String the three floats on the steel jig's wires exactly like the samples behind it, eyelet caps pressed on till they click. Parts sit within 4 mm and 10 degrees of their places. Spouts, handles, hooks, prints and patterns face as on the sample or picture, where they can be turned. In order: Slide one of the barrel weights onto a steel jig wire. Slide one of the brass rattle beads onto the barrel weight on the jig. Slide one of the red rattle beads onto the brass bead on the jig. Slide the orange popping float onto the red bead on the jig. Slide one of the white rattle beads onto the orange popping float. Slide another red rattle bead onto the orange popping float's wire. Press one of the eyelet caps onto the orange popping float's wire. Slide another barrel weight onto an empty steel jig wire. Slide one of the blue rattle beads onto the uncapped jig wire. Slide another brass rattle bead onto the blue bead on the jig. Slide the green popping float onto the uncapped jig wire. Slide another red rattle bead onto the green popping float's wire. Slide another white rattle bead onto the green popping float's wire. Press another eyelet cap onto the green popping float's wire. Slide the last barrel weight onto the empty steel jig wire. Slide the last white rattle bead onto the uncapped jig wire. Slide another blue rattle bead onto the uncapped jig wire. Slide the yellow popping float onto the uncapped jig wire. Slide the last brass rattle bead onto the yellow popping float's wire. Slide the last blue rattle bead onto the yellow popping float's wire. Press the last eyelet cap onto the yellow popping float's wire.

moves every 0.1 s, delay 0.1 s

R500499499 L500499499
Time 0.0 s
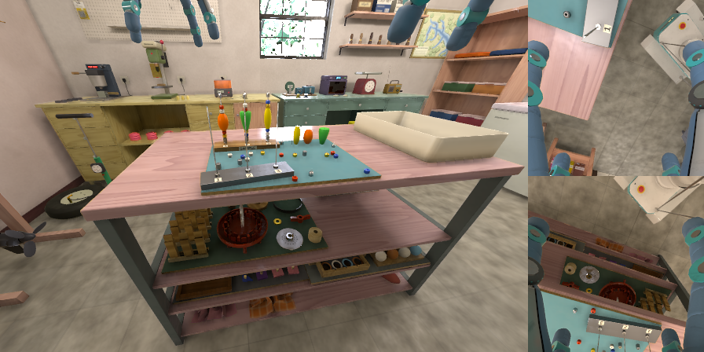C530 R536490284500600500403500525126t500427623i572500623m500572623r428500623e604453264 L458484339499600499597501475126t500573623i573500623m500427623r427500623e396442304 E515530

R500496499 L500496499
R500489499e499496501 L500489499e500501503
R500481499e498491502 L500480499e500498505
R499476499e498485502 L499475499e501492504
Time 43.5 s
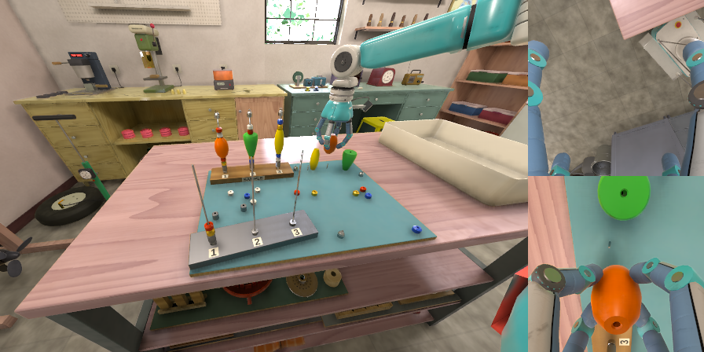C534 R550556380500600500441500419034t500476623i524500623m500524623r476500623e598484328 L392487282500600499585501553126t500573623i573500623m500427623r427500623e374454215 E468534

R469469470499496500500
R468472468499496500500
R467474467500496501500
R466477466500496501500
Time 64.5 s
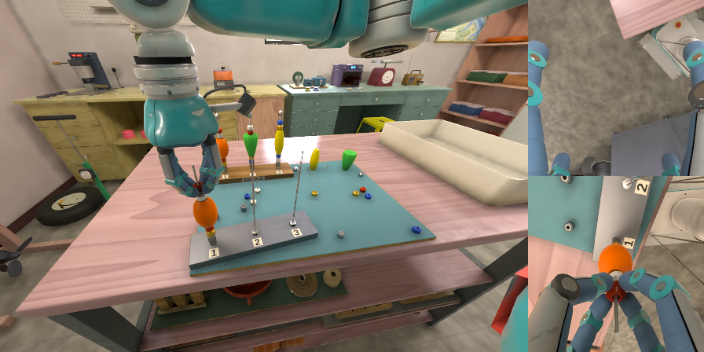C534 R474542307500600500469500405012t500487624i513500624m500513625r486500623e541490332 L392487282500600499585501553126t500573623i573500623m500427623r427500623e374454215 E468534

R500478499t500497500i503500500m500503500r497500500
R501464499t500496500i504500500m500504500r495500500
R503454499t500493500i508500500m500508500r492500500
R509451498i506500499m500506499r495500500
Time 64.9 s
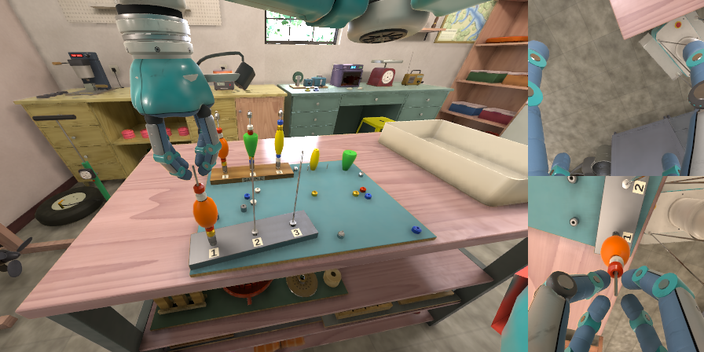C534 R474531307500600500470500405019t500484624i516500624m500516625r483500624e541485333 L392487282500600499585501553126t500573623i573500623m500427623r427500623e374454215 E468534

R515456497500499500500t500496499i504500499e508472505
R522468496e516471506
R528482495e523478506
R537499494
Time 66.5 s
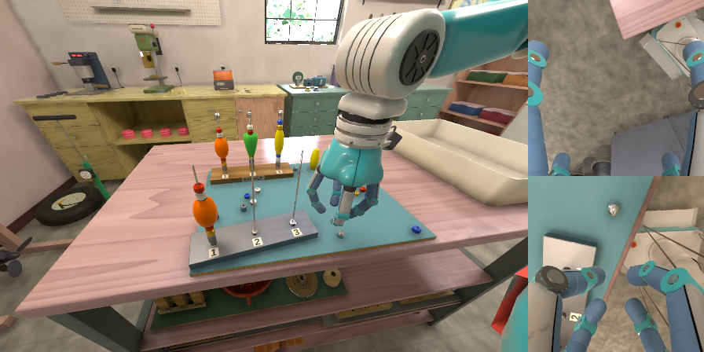C534 R533560308500600500473500404028t500479623i521500623m500520624r479500624e600489326 L392487282500600499585500553126t500573623i573500623m500427623r427500623e374454215 E468534

R524537514
R517528513
R511519511
R506509506
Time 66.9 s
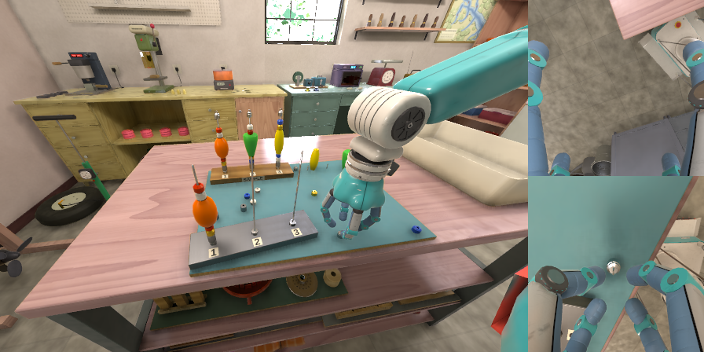C534 R540574314500600500474500403028t500479623i521500623m500520624r479500624e606491322 L392487282500600499585500553126t500573623i573500623m500427623r427500623e373454215 E468534

hold
hold
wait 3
R499498499
hold
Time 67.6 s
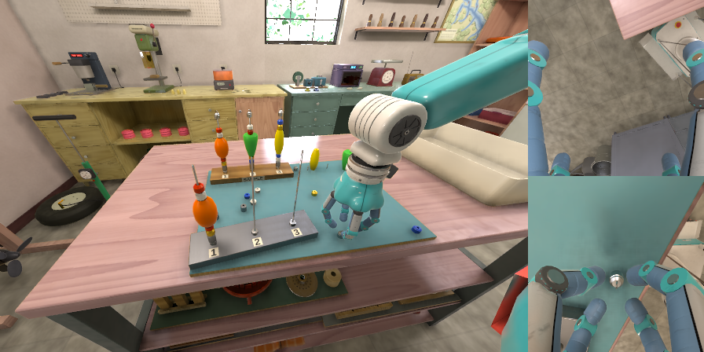C534 R541574314500600500474500404028t500479623i521500623m500520624r479500624e606491322 L392487282500600499585501553126t500573623i573500623m500427623r427500623e374454215 E468534

hold
hold
R500506499t500504500i495500500m500494500r506500500
R500513499
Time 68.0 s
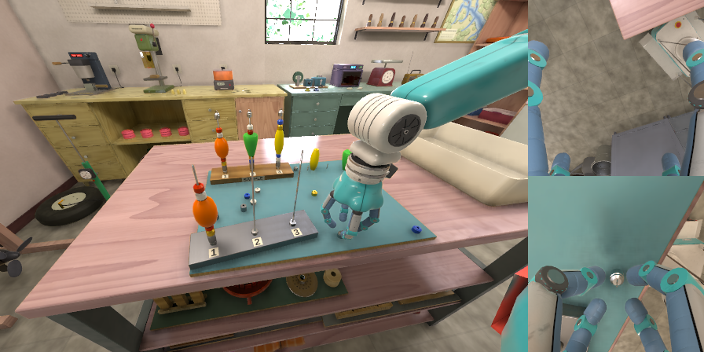C534 R540575314500600500474500404027t500479623i521500623m500520624r479500624e606492322 L392487282500600499585501553126t500573623i573500623m500427623r427500623e374454215 E468534

R500513499t500505501i495500500m500494500
R500509499t500505500i494500499m500493499r506500499
R501505499t500505500i494500500m500494500r506500500
Rt500506500m500494500r506500500
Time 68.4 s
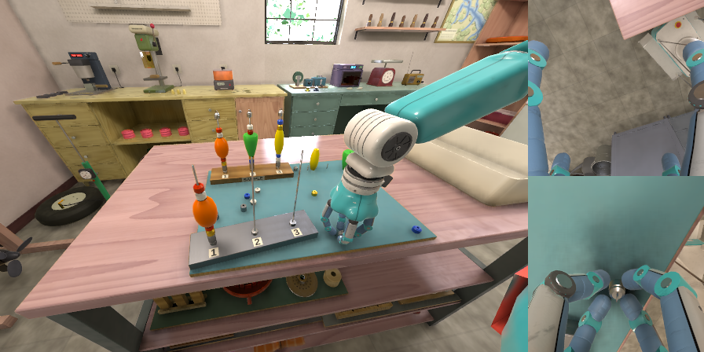C534 R540580314500600500474500404013t500486623i514500623m500512623r486500623e605495322 L392487282500600499585501553126t500573623i573500623m500427623r427500623e374454215 E468534

Rt500505500i495500500m500494500r505500500
R501498499t500501499i498500499m500497499r503500499
R501495500m500497498
R500491499t500501498r502500498
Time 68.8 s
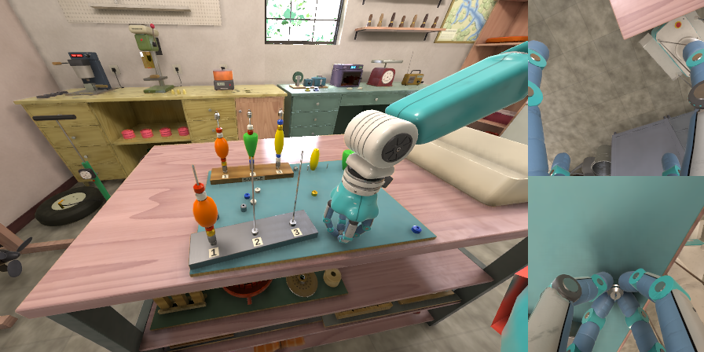C534 R541580314500600500474500404010t500487624i513500624m500511625r488500624e605495322 L392487282500600499585500553126t500573623i573500623m500427623r427500623e374454215 E468534

R497486495
R493480490m500498499
R487470485
R481461483
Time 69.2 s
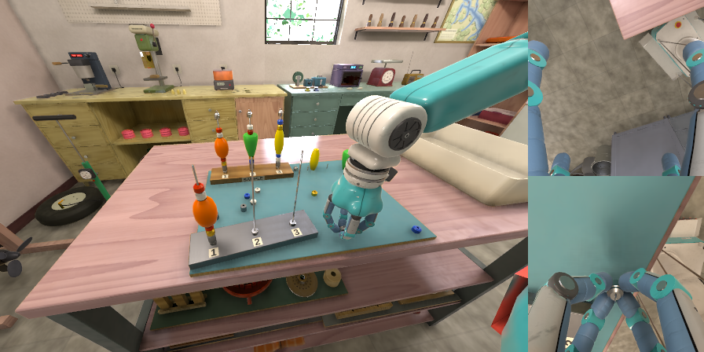C534 R538571310500600500474500404010t500487623i513500623m500511624r488500623e604492323 L392487282500600499585501553126t500573623i573500623m500427623r427500623e374454215 E468534

R475456484500501500500
R472453488
R469453491
R468454494499501500500
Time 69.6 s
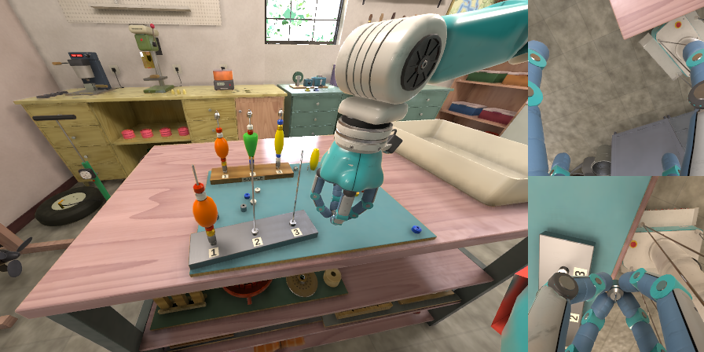C534 R526552305500600501473501404010t500487623i513500623m500511624r488500623e593489330 L392487282500600499585501553126t500573623i573500623m500427623r427500623e374454215 E468534

R466455496
R464456499500501500500
R462458501
R460460502500501500500
